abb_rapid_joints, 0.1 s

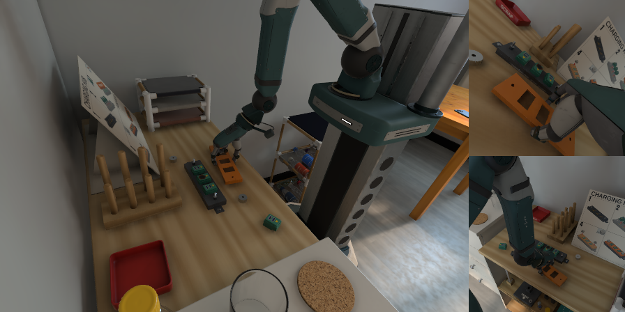R joints 10 42 138 -38 -6, 459 -55 802, 0 -6 -100, 100 -8 0, 33, tips 15 13 124, 16 78 125, 6 45 62. Torso joints 655. Camera 727 548 1298, -36 -73 -58, -92 39 8
MoveAbsJ [9.6,42.1,138.5,-37.9,-6.0], vmax, fine, tool0;
g_MoveTo 33.4;
Set_thumb [15.1,13.1,124.2];
Set_index [15.6,78.1,125.2];
Set_middle [6.3,44.8,62.4];
Set_torso [655.3];

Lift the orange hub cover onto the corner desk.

MoveAbsJ [9.5,43.8,137.8,-38.9,-6.0], vmax, fine, tool0;
g_MoveTo 18.3;
Set_thumb [16.3,31.9,121.3];
Set_index [17.3,58.7,121.4];
Set_middle [6.3,44.9,62.4];
